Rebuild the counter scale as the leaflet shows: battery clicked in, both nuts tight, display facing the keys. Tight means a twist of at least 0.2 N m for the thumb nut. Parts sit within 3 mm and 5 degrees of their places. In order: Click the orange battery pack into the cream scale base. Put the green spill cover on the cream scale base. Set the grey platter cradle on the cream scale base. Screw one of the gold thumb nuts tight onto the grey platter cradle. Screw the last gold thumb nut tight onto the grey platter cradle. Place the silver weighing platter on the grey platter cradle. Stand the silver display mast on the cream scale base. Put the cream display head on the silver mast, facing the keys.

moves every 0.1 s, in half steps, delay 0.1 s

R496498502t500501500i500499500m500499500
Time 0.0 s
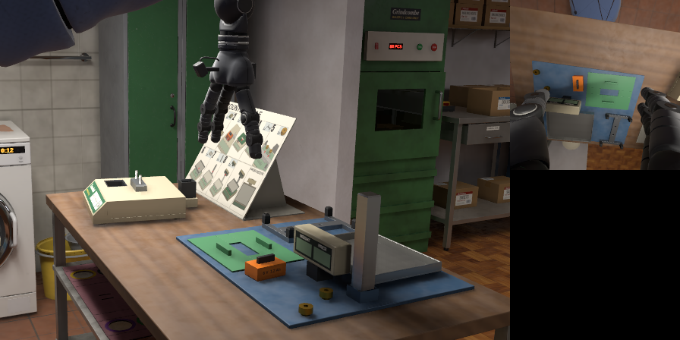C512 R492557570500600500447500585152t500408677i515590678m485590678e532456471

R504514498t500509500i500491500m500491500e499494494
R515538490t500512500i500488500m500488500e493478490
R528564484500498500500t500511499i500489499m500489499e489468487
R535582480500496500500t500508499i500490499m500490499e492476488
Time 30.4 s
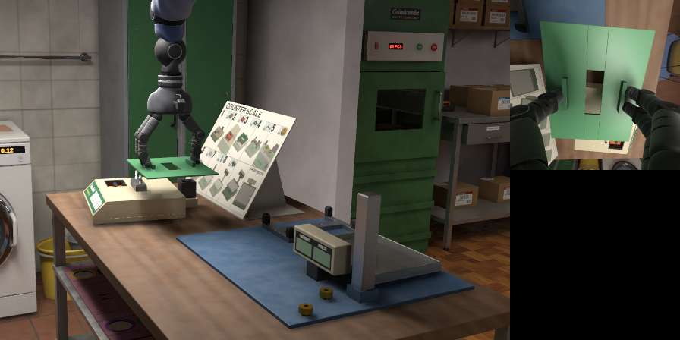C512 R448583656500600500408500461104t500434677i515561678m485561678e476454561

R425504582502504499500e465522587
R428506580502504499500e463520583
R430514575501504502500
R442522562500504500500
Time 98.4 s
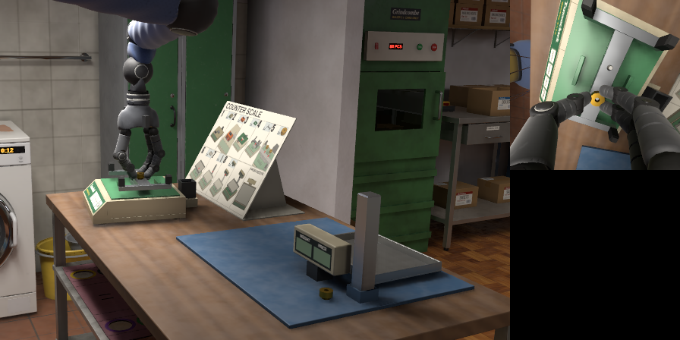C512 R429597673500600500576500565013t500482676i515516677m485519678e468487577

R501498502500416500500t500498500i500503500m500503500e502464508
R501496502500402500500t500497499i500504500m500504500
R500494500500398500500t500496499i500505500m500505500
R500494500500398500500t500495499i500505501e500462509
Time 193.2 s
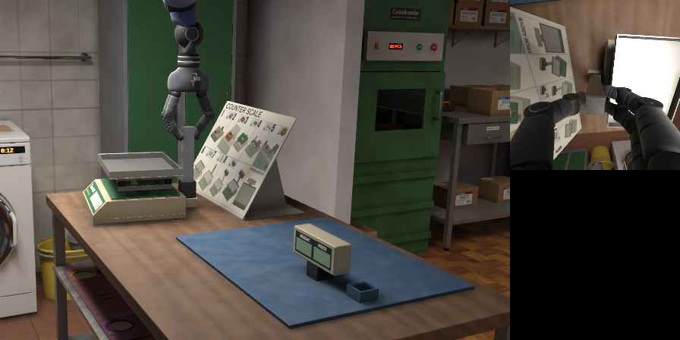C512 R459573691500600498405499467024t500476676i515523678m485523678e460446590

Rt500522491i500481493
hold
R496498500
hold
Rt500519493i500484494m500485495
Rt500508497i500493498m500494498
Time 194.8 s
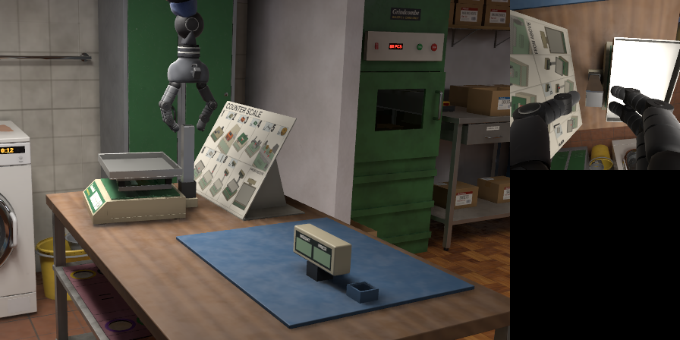C512 R458566691500600499405499467052t500462676i515537678m485536678e460442589

R519462466500498500500
R533474441
R546482421500498500500e535484431
R552488412500496500500e536484424
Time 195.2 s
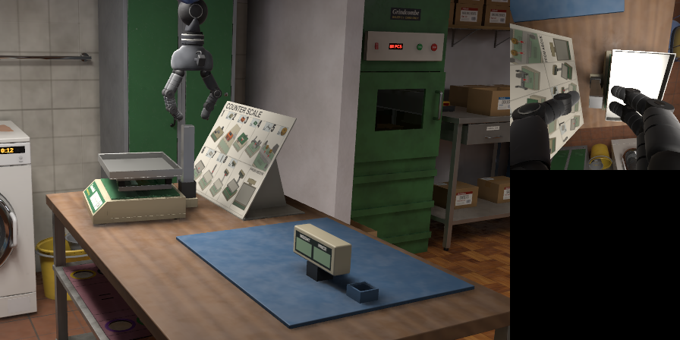C512 R463558684500600499406500467053t500462676i515537678m485537678e464437581

R551490410e534486420
R551494410498498501500
R550496412498496501500
R550498412
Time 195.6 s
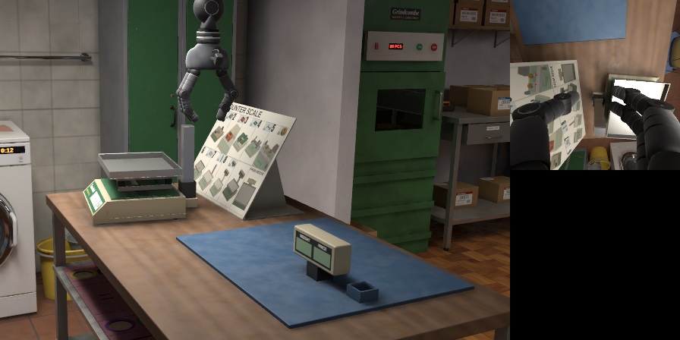C512 R475556665500600499407500465053t500462676i515537678m485537678e472433563

R551498410500498500500
R553498409500496500500e521494420
R553498409e516494425
R550496412499498498500e514496424
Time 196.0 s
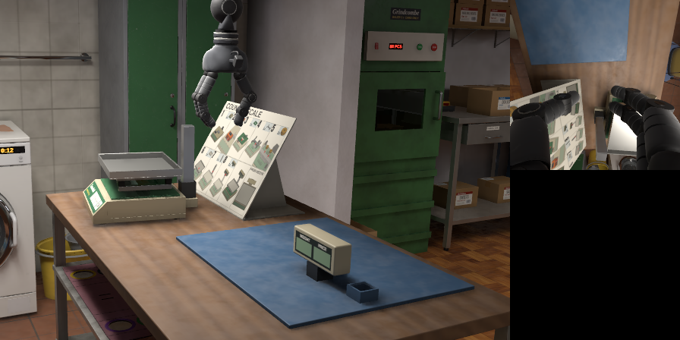C512 R487557645500600499408500462053t500462676i515537678m485537678e477431544

R552496412499498498500e512500425
R552496412500496500500e510500426
R552496412
R552496412499498498500
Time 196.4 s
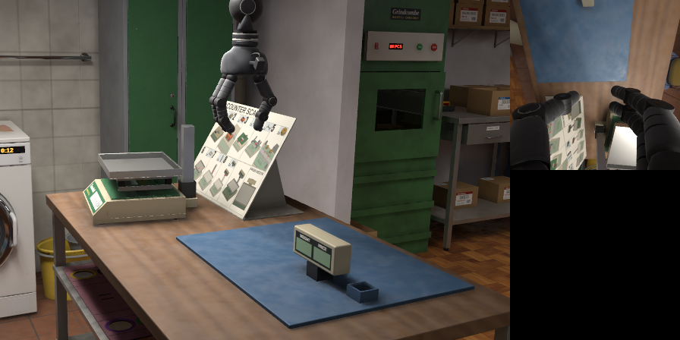C512 R500556624500600500408500460053t500462676i515537678m485537678e480430522

R552496412499496498500
R551498410e501502435
R551498410500498500500e498500434
R552496412500498500500
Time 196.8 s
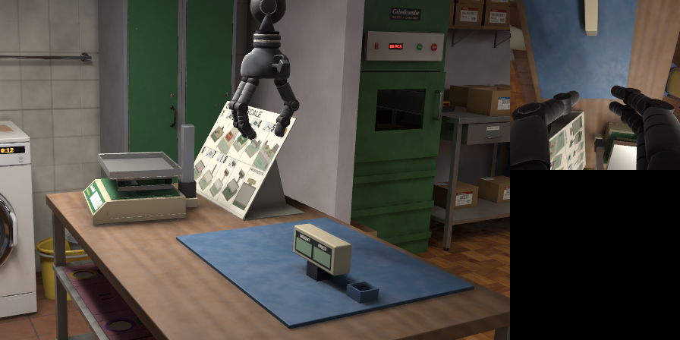C512 R512556604500600500409500458053t500462676i515537678m485537678e480429505

R552496412499496498500
R552502412
R552508412499498498500
R551520414500498500500e502546441
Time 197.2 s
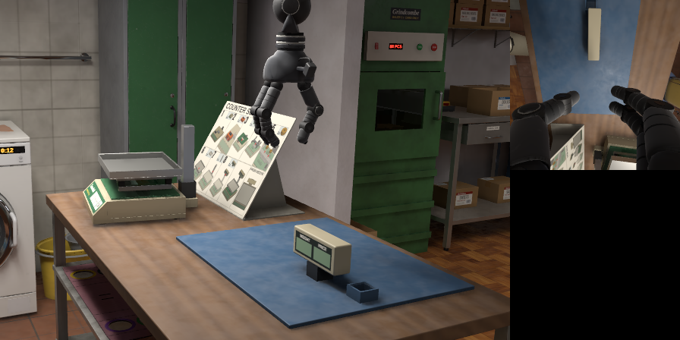C512 R522557588501600500410501456053t500462676i515537678m485537678e479430494

R547534419499496498500
R541554426
R535566440499498498500
R526580454499498498500e508572480
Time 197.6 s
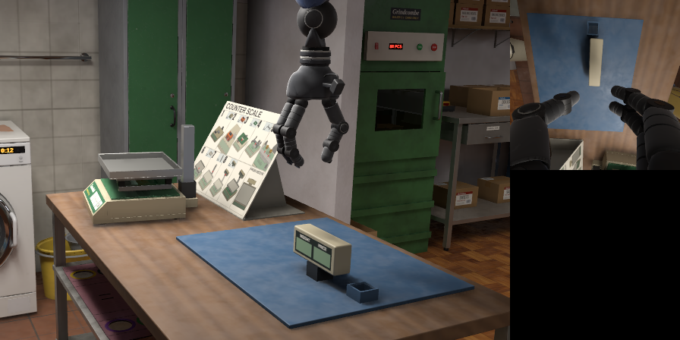C512 R535566568501600500411501454053t500462676i515537678m485537678e479440482

R518588469499496498500
R510584479
R504568491
R498546496
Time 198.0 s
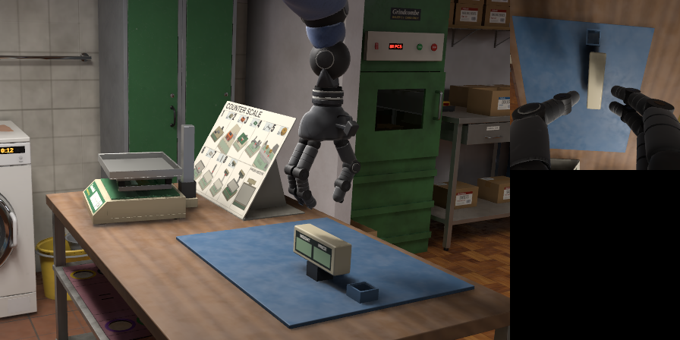C512 R539583562501600500412500452053t500462676i515537678m485537678e481451481

R497526499
R497510499
R497504499502500499500
hold
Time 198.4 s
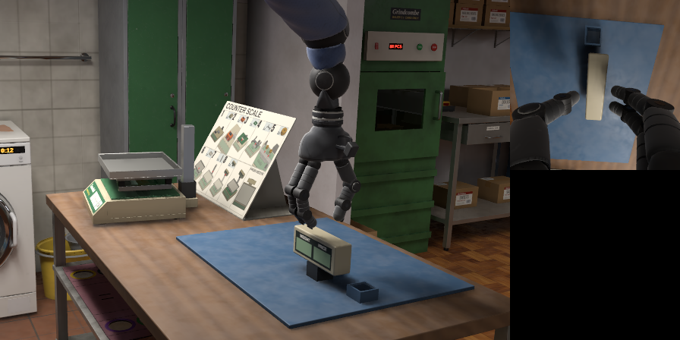C512 R539591562501600500412501452053t500462676i515537678m485537678e481455481

hold
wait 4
R496496502
hold
hold
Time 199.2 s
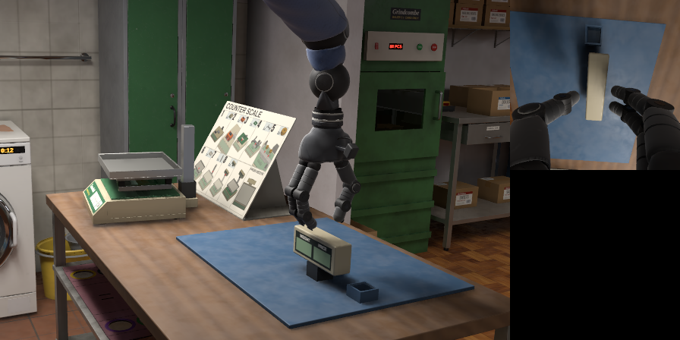C512 R539591562501600500412501452053t500462676i515537678m485537678e481455481

hold
R495516498
R496536497498502501500
R496546497
R497542499
